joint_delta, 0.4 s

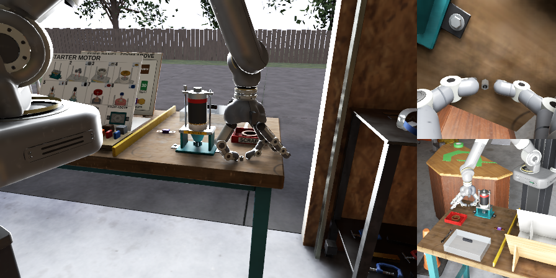R joints 31 37 7 112 -18 36 14, 509 -215 6, 0 0 -100, 74 -67 0, 20, tips 0 -23 158, 30 122 159, 0 21 160, -30 124 157. Torso joints 787. Base. Camera -167 -529 329, 79 50 -34, 54 -84 1

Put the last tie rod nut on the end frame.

R500500500500500500500487t500507500i500503497m500493501r500499500 B500500500
